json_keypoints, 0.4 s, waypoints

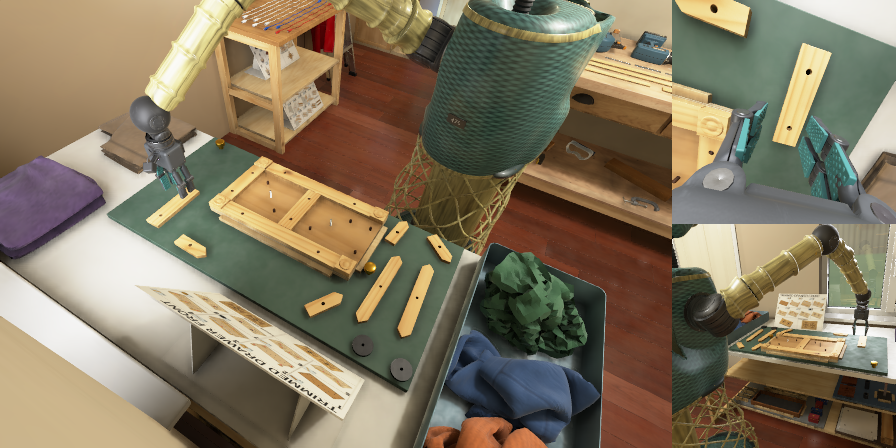R 870 -469 100, -1 0 -100, 27 -96 0, 53. Base. Camera 1118 338 825, -50 -41 -76, -69 72 7
{"arm": {"points": [871.3, -468.7, 219.7, 860.3, -433.5, 99.7, 879.9, -504.1, 99.6]}, "base": [0.0, 0.0, 0.000]}

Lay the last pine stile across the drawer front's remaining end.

{"arm": {"points": [898.5, -477.7, 193.5, 888.5, -442.9, 73.4, 908.2, -513.4, 73.6]}}
